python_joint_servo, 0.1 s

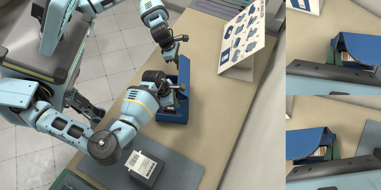R joints 112 23 -87 97 64 -81 65, 584 -53 175, 49 8 -87, 18 -98 1, 2. L joints 130 40 -109 108 73 -67 69, 572 179 175, 50 -2 -87, -8 -100 -2, 2. Torso joints 447. Base. Camera 551 -598 1072, -11 53 -84, 98 18 -2
right.servo_j([1.957, 0.406, -1.511, 1.698, 1.109, -1.413, 1.131])
right.gripper.move(0.002)
left.servo_j([2.268, 0.700, -1.906, 1.889, 1.265, -1.167, 1.197])
left.gripper.move(0.002)
torso.move(0.447)
base.move(0.000, 0.000, 0.000)

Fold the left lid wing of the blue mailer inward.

right.servo_j([1.949, 0.353, -1.538, 1.747, 0.983, -1.502, 1.447])
right.gripper.move(0.000)
left.servo_j([2.240, 0.649, -1.894, 1.952, 1.117, -1.274, 1.555])
left.gripper.move(0.000)
torso.move(0.446)
